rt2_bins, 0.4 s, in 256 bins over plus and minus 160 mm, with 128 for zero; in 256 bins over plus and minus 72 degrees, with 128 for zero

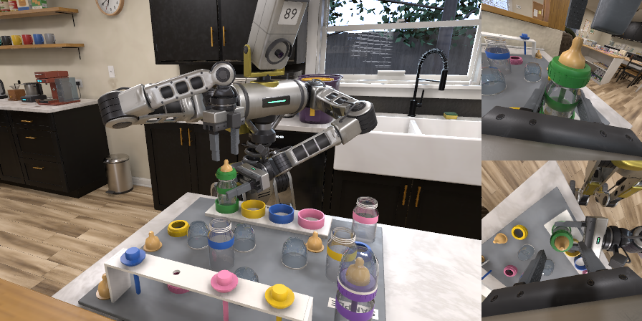R 250 -280 189, 0 0 -100, -29 96 0, 63. L 251 -288 80, 4 -98 -17, -100 -4 0, 54. Base. Camera 969 -668 450, -81 49 -33, 52 85 -2

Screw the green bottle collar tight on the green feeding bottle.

0 132 132 128 128 128 130 109 133 132 128 128 128 130 142 128 128 124
